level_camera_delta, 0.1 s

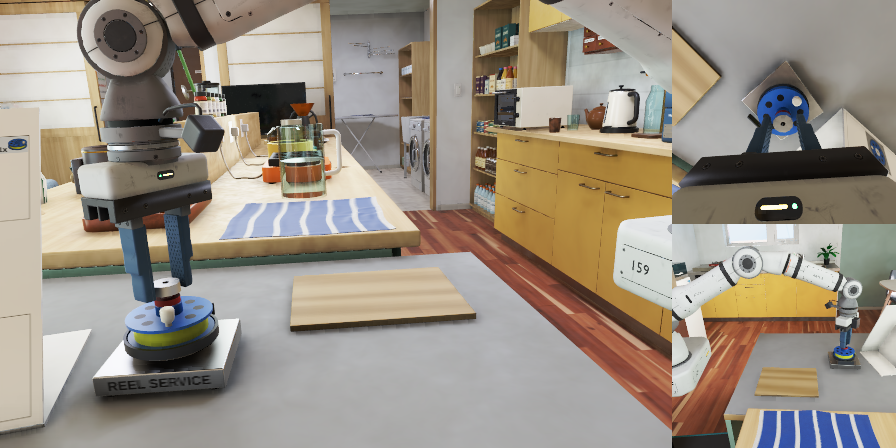R -179 162 451, 0 100 0, -51 0 -86, 35. Base. Camera 255, -1 24 97, 100 5 0

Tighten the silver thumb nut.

R501500500500444500500 B500500500
